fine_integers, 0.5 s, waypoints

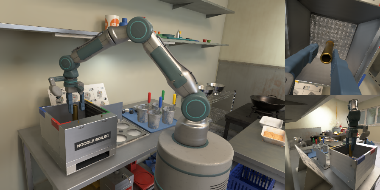R 435 459 234, 1 -1 -100, -15 99 -1, 41. Base. Camera -539 642 602, 82 -51 -27, -51 -86 6
43519,45886,23381,-2430,31233,-174,4145,0,0,0

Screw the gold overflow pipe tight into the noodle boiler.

42267,44839,23378,-19272,24701,-89,4144,9,20,2
